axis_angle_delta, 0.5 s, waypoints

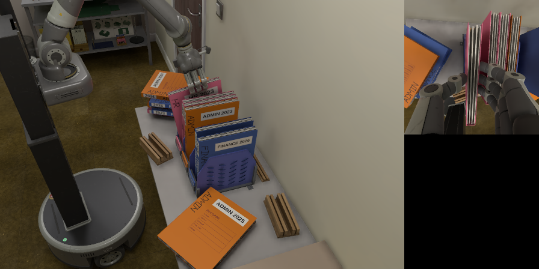R 569 -255 348, 22 -13 -97, -22 -97 8, 19, tips 0 -21 175, 30 22 179, 0 22 179, -30 22 179. Base. Camera -14 -1356 1181, 36 65 -67, 88 -48 1

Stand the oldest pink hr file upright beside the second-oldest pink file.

position: -0.5 0.1 -0.5; rotation: 0.20 -0.98 0.02 0.4; gripper: 0.4; thumb: 0.0 2.2 -1.0; index: 0.0 -1.1 -0.4; middle: 0.0 -1.2 -0.4; ring: 0.0 -1.1 -0.4
base: 0.0 0.0 0.0
